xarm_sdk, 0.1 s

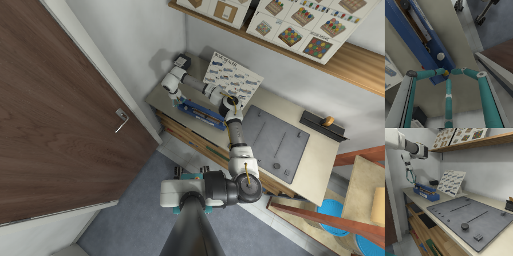R 627 82 133, 15 -9 -98, 3 100 -9, 22, tips 0 -18 199, 12 7 198, -18 10 199. Base. Camera 47 -4 1099, 36 -1 -93, -3 -100 0
arm.set_servo_cartesian([627.1, 82.4, 132.9, -174.7, 8.9, 179.3])
arm.set_gripper_position(105)
arm.move_thumb(0.0, -18.1, 199.2)
arm.move_index(11.8, 6.7, 198.2)
arm.move_middle(-17.6, 9.7, 199.1)
base.move(0.0, 0.0, 0.0)

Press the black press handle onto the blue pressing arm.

arm.set_servo_cartesian([624.4, 84.3, 139.6, -174.7, 8.7, 179.3])
arm.set_gripper_position(107)
arm.move_thumb(0.0, -17.5, 199.2)
arm.move_index(14.4, 8.4, 199.2)
arm.move_middle(-15.5, 9.8, 199.1)
base.move(0.0, 0.1, 0.0)
